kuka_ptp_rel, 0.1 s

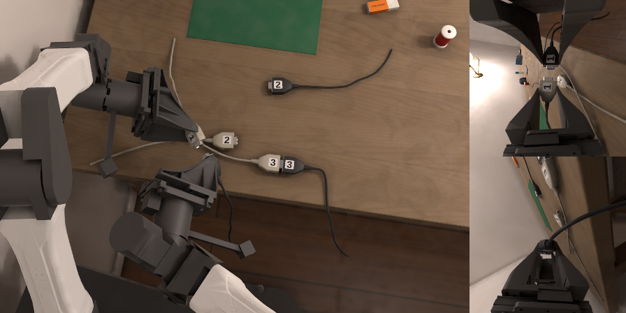R joints 73 62 66 -5 149 -32, 381 208 71, 95 16 -28, -32 44 -84, 30. L joints -19 44 95 56 23 0, 424 257 83, 20 -90 -38, -35 30 -89, 31. Camera 214 112 856, 24 7 -97, 29 -96 0

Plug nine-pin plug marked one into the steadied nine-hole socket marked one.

R: PTP_REL {A1 0.40, A2 1.21, A3 -1.30, A4 -1.09, A5 2.04, A6 -1.41}
R: GRIP(20.0)
L: PTP_REL {A1 0.00, A2 0.12, A3 -0.52, A4 1.19, A5 -0.89, A6 -2.46}
L: GRIP(21.2)
